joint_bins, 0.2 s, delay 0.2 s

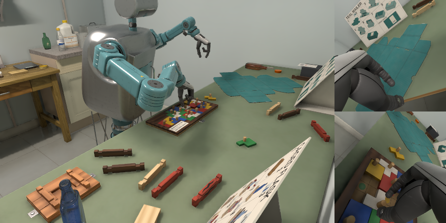R joints 85 32 -89 132 47 -69 46, 381 -5 826, -1 -3 -100, 54 84 -3, 12, tips 15 28 125, 15 66 125, 7 44 73. L joints 143 111 -103 133 82 -83 22, 380 440 974, 0 0 -100, -100 0 0, 12, tips 15 -27 125, 15 -66 126, 6 -44 74. Torso joints 201. Base. Camera 657 -1071 1310, -30 85 -43, 95 32 -3

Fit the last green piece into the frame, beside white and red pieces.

133 144 133 113 150 144 97 32 128 128 128 128 128 128 128 128 128 128 128 128 128 128 128 127 34 128 128 128 128 128 128 128 128 128 128 128 128 128
